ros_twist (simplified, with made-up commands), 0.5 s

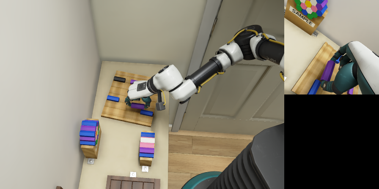R 361 -473 111, -1 -3 -100, 90 -43 1, 33, tips 15 13 125, 15 77 125, 6 45 64, -10 42 58, -22 42 52. Camera 533 33 1040, -19 -50 -85, -95 32 2

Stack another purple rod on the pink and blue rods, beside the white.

twist: {linear: {x: 0.000, y: 0.199, z: 0.039}, angular: {x: -0.01, y: -0.01, z: 0.08}}
gripper: {position: 0.017}
thumb: {thumb_x: 0.000, thumb_y: 0.000, thumb_z: 0.000}
index: {index_x: 0.000, index_y: 0.000, index_z: 0.000}
middle: {middle_x: 0.000, middle_y: 0.000, middle_z: 0.000}
ring: {ring_x: 0.000, ring_y: 0.000, ring_z: 0.000}
little: {little_x: 0.000, little_y: 0.000, little_z: 0.000}
